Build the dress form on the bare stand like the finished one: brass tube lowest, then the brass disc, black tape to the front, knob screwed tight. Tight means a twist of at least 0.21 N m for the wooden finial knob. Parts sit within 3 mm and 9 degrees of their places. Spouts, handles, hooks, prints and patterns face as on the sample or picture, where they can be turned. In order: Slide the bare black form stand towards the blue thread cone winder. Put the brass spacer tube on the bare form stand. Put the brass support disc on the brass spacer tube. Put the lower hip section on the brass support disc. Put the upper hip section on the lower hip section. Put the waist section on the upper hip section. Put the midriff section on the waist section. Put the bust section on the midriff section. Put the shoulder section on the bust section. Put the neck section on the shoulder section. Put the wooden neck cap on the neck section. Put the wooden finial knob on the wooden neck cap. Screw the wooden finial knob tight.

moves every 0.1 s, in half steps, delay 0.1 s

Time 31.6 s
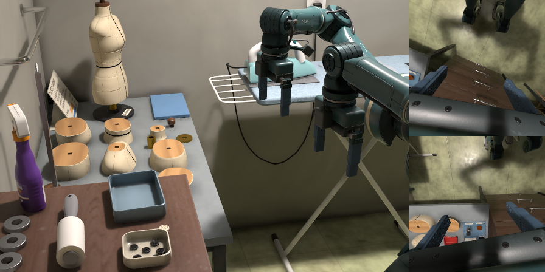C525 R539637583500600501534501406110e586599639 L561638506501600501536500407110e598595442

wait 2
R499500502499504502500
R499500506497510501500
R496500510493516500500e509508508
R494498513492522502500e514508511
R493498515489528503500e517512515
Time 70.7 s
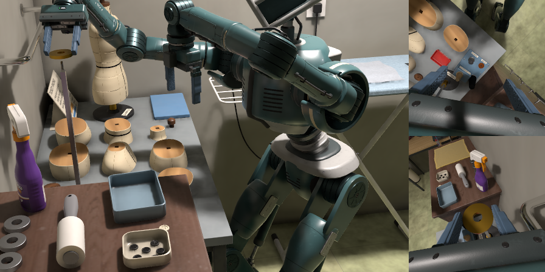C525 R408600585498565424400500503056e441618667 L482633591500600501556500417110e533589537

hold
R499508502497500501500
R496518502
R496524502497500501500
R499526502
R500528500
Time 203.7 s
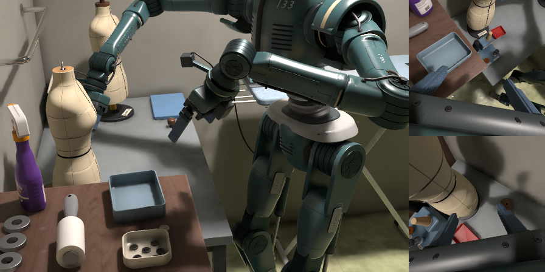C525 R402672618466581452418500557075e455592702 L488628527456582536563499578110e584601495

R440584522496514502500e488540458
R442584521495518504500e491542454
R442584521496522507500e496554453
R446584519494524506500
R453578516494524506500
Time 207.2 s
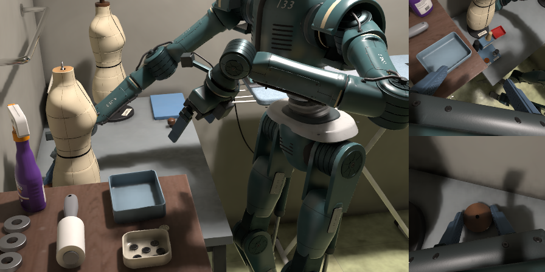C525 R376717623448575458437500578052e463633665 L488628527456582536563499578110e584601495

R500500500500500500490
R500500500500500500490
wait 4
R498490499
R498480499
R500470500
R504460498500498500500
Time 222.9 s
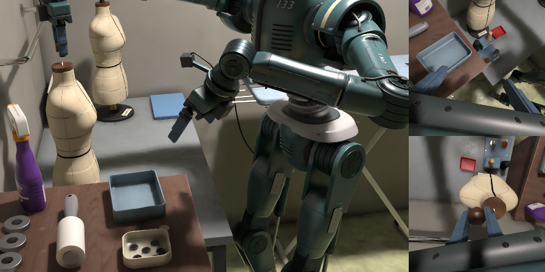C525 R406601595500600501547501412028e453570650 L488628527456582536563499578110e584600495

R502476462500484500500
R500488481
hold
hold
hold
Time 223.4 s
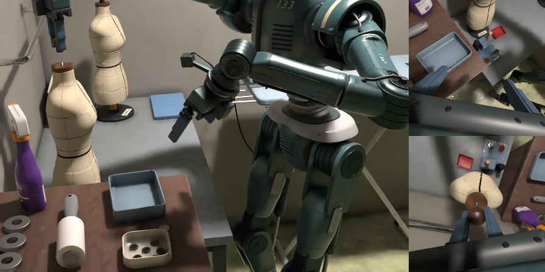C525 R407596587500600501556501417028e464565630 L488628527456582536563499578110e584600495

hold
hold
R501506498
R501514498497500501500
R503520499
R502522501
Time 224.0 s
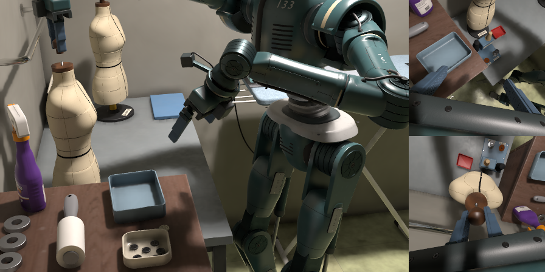C525 R407598587500600501556501417028e461566634 L488628527456582536563499578110e584600495

R500520500
R501520498
R500518500
R499514502
hold
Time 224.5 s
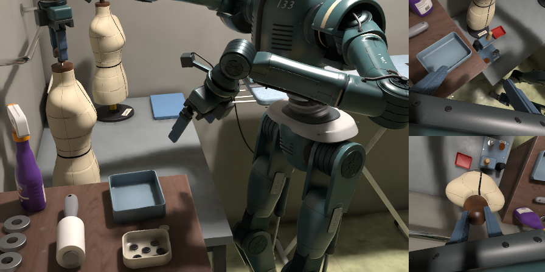C525 R407603587500600500556500417028e457569639 L488628527456582536563499578110e584600495

R500512500
hold
hold
R500502500500544500500
R500502500500590500500
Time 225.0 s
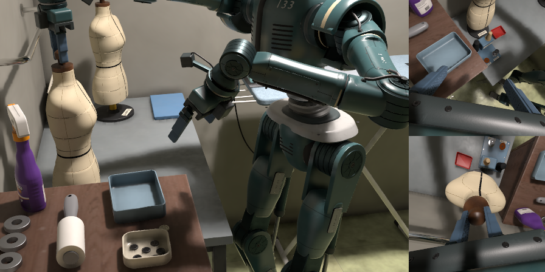C525 R407604587500600500556500417028e457570640 L488628527456582536563499578110e584600495

R500502500500604500500
R500502500500606500500
R501502498500606500500
R501502498500606500500
R501502498500606500500
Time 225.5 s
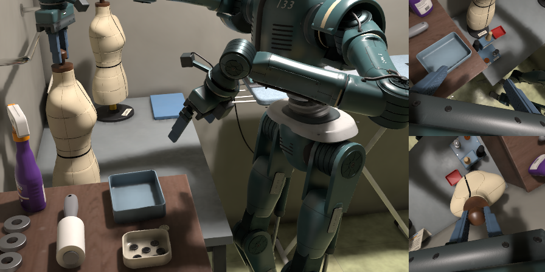C525 R407604588499600500466500406028e456570641 L488628527456582536563499578110e584600495

R501502498500606500500
R499502497500606500500
R499502497500606500500
R499502497500606500500
R499502497500606500500
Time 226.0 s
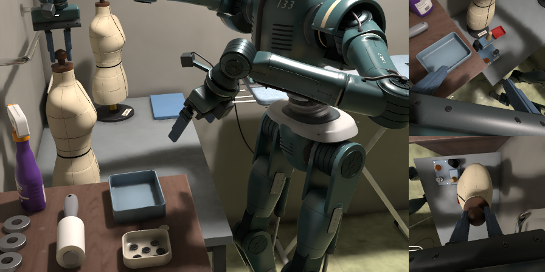C525 R407604588498600501402499480028e457570640 L488628527456582536563499578110e584600495

R499502497500606500500
R499502497500608500500
R499502497500608500500
R499502497500606500500
R499502497500606500500
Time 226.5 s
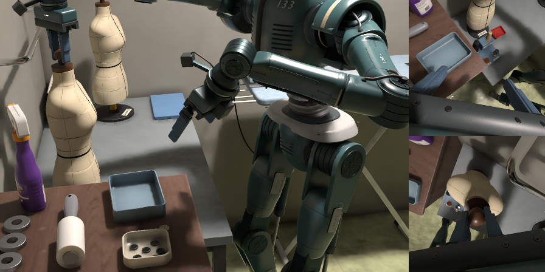C525 R408604588499600502432498573028e457570639 L488628527456582536563499578110e584600495

R498502499500606500500
R498502499500606500500
R498502499500606500500
R498502499500606500500
R498502499500606500500
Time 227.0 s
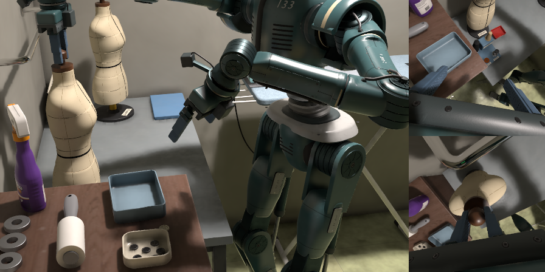C525 R408604588500600502525498597028e458570639 L488628527456582536563499578110e584600495

R498502499500606500500
R498502499502608501500
R498502499500608500500
R498502499500606500500
R498502499500606500500
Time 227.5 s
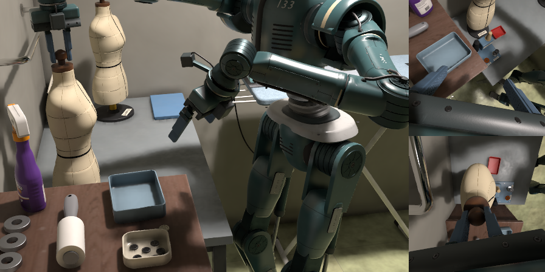C525 R408604587501600501596499529028e458570639 L488628527456582536563499578110e584600495

R498502499500598500500
R498502499500560500500
R500502500500522500500
hold
hold
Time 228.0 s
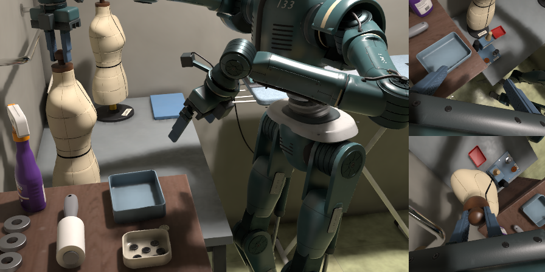C525 R407604587500600500593500462028e457570640 L488628527456582536563499578110e584600495

R500502500500498500511
hold
hold
hold
R500500500500494500500
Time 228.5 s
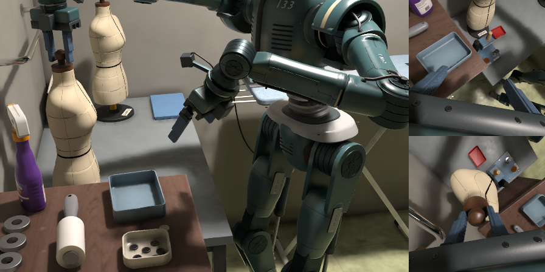C525 R407605587500600500593500463039e457570640 L488628527456582536563499578110e584600495

R500500500500458500500
R500500500500418500500
R500500500500402500500
R500500500500400500500
R500500500499398502500
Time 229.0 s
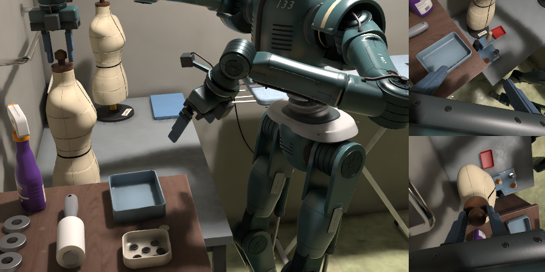C525 R407605587501600501599499513039e457570639 L488628527456582536563499578110e584600495

R500498500499398502500
R500500500500400500500
R500500500500400500500
R500500500498398499500
R500500500498398499500
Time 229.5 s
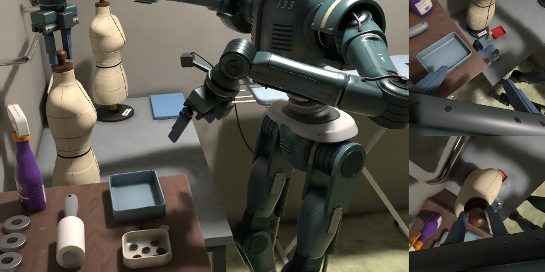C525 R407605587500600501546499589039e457570639 L488628527456582536563499578110e584600495

R500500500499398502500
R500500500499400502500
R500500500500400500500
R500500500500398500500
R500500500500398500500
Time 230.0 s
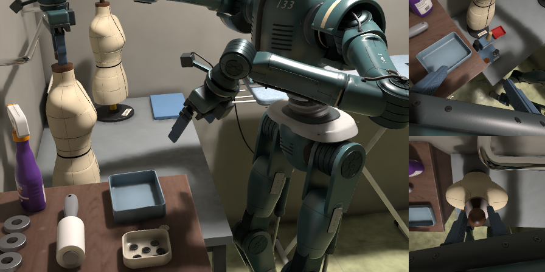C525 R408605587500600501452499588039e457570639 L488628527456582536563499578110e584600495

R500500500498400499500
R500500500498400499500
R500500500499398502500
R500500500499398502500
R497500501500400500500
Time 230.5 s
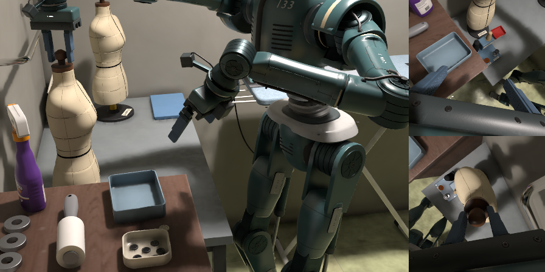C525 R408605587500600501401500510039e457570640 L488628527456582536563499578110e584600495

R498500499500400500500
R500500500500400500500
R500500500500398500500
R500500500500398500500
R500500500500400500500
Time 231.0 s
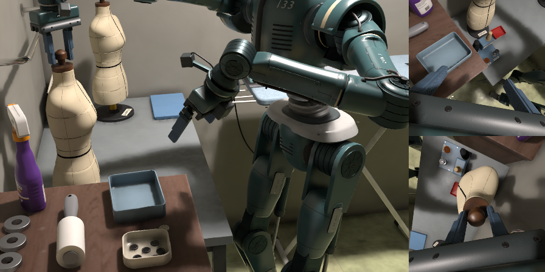C525 R407605587500600501435501424039e457570640 L488628527456582536563499578110e584600495

R500500500500400500500
R500500500500398500500
R500500500500398500500
R500500500501400498500
R500500500501406498500
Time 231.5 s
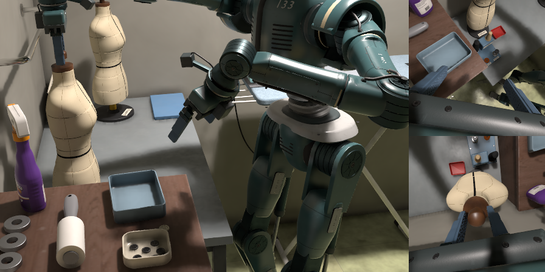C525 R407605587499600501526501403039e457570640 L488628527456582536563499578110e584600495

R500500500500442500500
R500500500500480500500
hold
R501500498500500500461
hold
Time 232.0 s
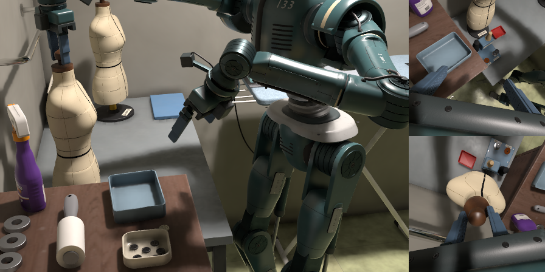C525 R407605587500600501566501425039e457570639 L488628527456582536563499578110e584600495

hold
hold
hold
hold
R500500500500544500500
R500500500500588500500
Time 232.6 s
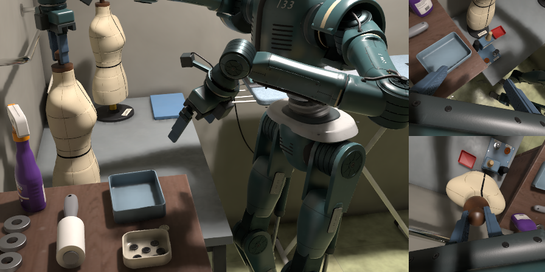C525 R407605587500600501566501425028e457570639 L488628527456582536563499578110e584600495

R500500500500600500500
R500500500500600500500
R500500500500602500500
R500500500500602500500
R500500500500602500500
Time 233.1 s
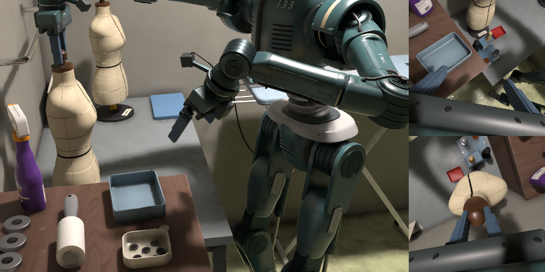C525 R407605588500600501481501402028e457570639 L488628527456582536563499578110e584600495

R500500500500602500500
R500500500500602500500
R500500500500602500500
R500500500500602500500
R500500500500602500500
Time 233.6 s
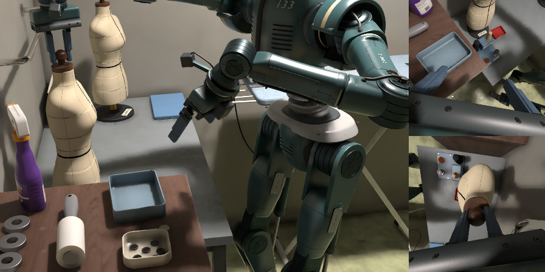C525 R407605588500600500408500461028e457570641 L488628527456582536563499578110e584600495

R500500500500604500500
R500500500500602500500
R500500500500602500500
R498500499500602500500
R498500499498602499500
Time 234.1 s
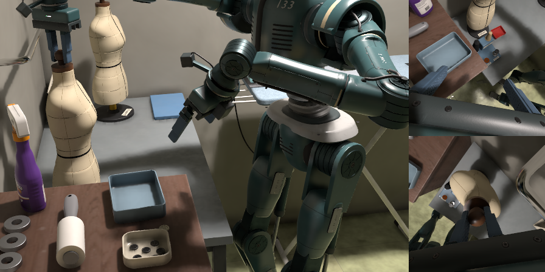C525 R408605588499600500416499554028e456570641 L488628527456582536563499578110e584600495

R498500499498602499500
R498500499500602500500
R498500499500602500500
R498500499500602500500
R498500499500604500500
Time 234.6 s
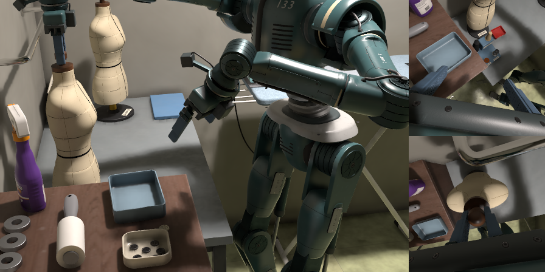C525 R408605588499600501498499600028e456570641 L488628527456582536563499578110e584600495

R498500499500604500500
R498500499500602500500
R498500499500602500500
R497500501500602500500
R499500502500602500500
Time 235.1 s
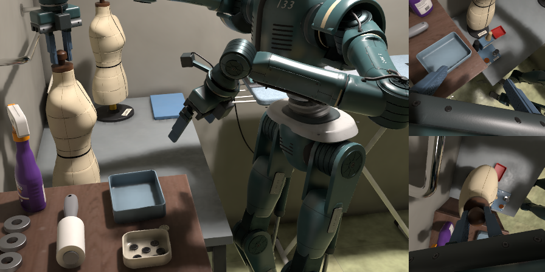C525 R408605587499600501582500557028e457570640 L488628527456582536563499578110e584600495

R499500502500602500500
R499500502500602500500
R500500500500594500500
R500500500500558500500
R500500500500520500500
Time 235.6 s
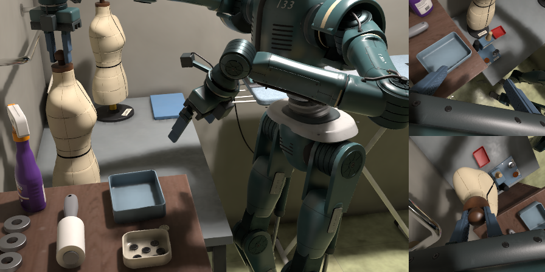C525 R407605587499600501594501467028e457570640 L488628527456582536563499578110e584600495

hold
hold
R500500500500500500511
hold
hold
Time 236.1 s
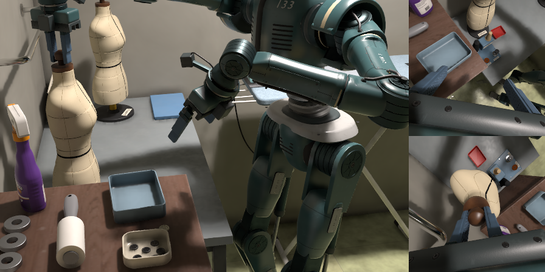C525 R407605587499600501591501458032e457570640 L488628527456582536563499578110e584600495

hold
R500500500500476500500
R500500500500436500500
R500500500500408500500
R500500500500400500500
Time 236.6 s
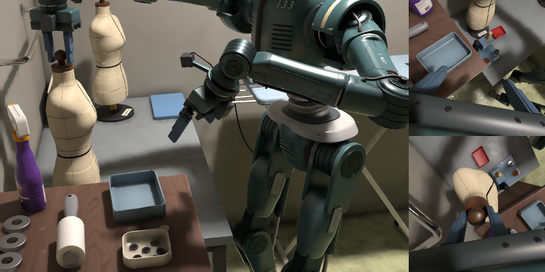C525 R407605587499600501598501480039e457570640 L488628527456582536563499578110e584600495

R500500500500398500500
R500500500500398500500
R500500500500398500500
R500500500501398498500
R500500500501398498500
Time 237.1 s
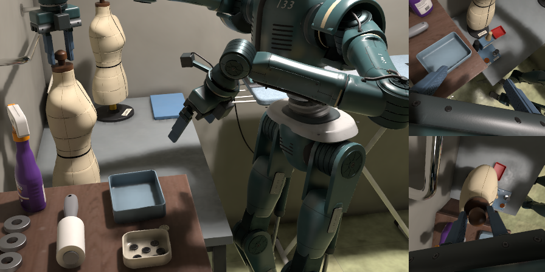C525 R407605587499600501572500570039e457570640 L488628527456582536563499578110e584600495

R500500500500398500500
R500500500500398500500
R500500500500398500500
R500498500498400499500
R500498500498400499500
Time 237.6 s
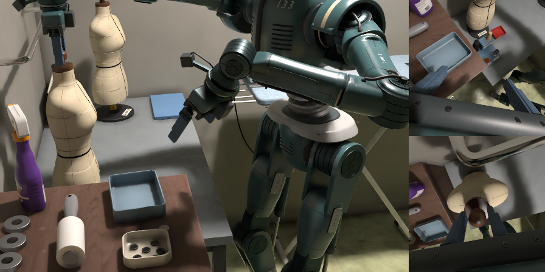C525 R407605587500600502482498598039e457570639 L488628527456582536563499578110e584600495

R499500502500398500500
R499500502500398500500
R500500500500398500500
R500500500500398500500
R500500500500398500500
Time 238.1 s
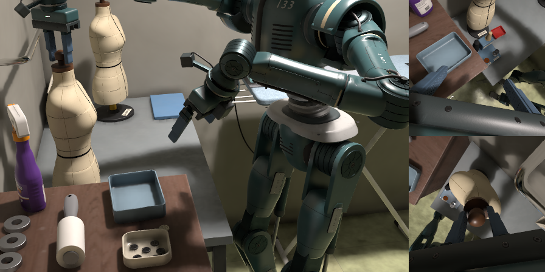C525 R407605587500600501409499541039e457570640 L488628527456582536563499578110e584600495

R500500500500398500500
R500500500498398499500
R500500500498398499500
R500500500500400500500
R500500500500400500500
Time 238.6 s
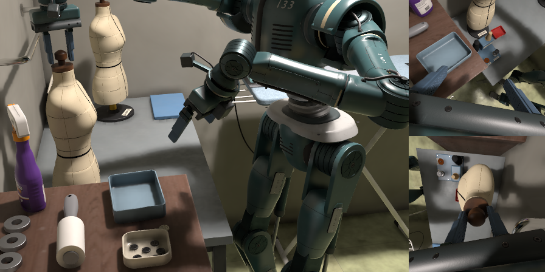C525 R407605588500600501415500447039e457570640 L488628527456582536563499578110e584600495

R500500500500398500500
R500500500500398500500
R500500500500398500500
R500498500500398500500
R500498500500398500500
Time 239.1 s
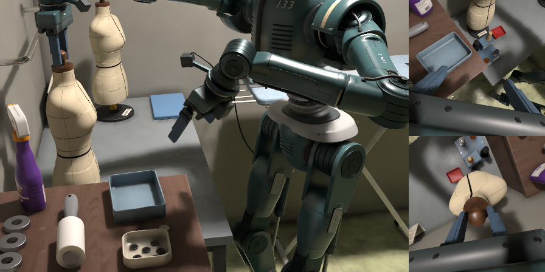C525 R407605588500600501496501400039e457570640 L488628527456582536563499578110e584600495

R500500500500398500500
R500500500500422500500
R500500500500464500500
hold
hold
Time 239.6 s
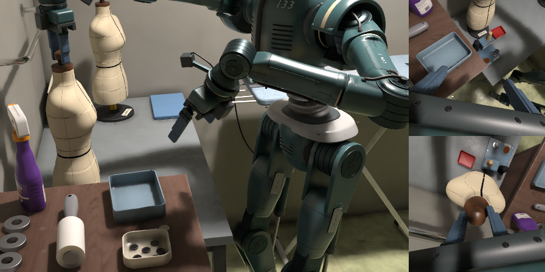C525 R407605587500600501565501424039e457570640 L488628527456582536563499578110e584600495

R500500500500500500461
hold
hold
hold
hold
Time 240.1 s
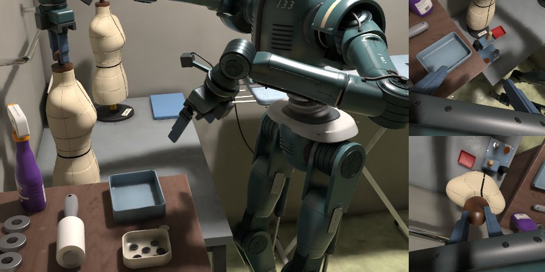C525 R407605587500600501565501424028e457569640 L488628527456582536563499578110e584600495

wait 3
R500500500500544500500
R500500500500586500500
R500500500500600500500
R500500500500600500500
R500500500500600500500
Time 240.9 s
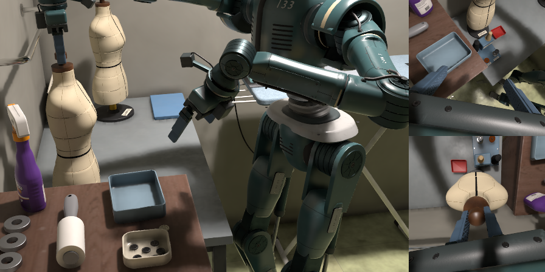C525 R407605587500600501519501402028e457570640 L488628527456582536563499578110e584600495

R500500500500600500500
R500500500500602500500
R500500500500602500500
R500500500500600500500
R500500500500600500500
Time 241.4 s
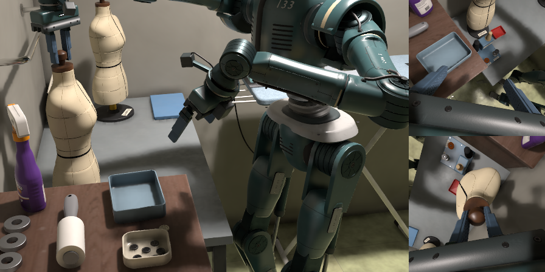C525 R407605588500600501430500429028e457570640 L488628527456582536563499578110e584600495

R500502500500602500500
R500502500500602500500
R500502500500602500500
R498502499500602500500
R498502499500600500500
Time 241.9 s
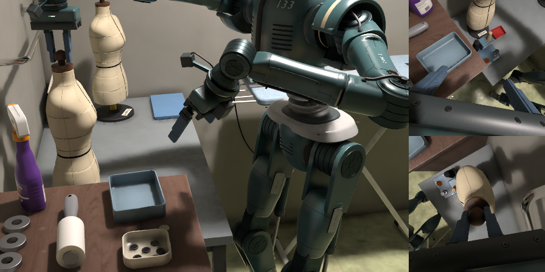C525 R407605588499600501401499517028e457570641 L488628527456582536563499578110e584600495

R498502499500600500500
R498502499500602500500
R498502499500602500500
R498502499500600500500
R498502499500600500500
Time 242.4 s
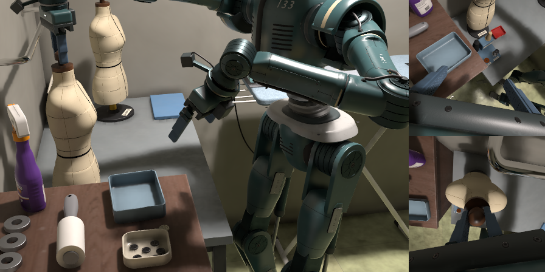C525 R408605588499600501458499591028e457570640 L488628527456582536563499578110e584600495

R498502499500602500500
R498502499500602500500
R497502501500602500500
R497502501500600500500
R499502502500600500500
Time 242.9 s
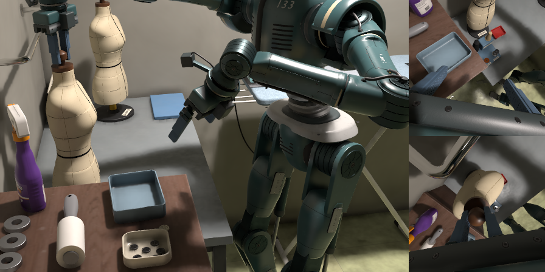C525 R408605587499600501551499586028e457569640 L488628527456582536563499578110e584600495

R499502502500602500500
R500502500500602500500
R500502500500602500500
R500502500500602500500
R499502502500594500500
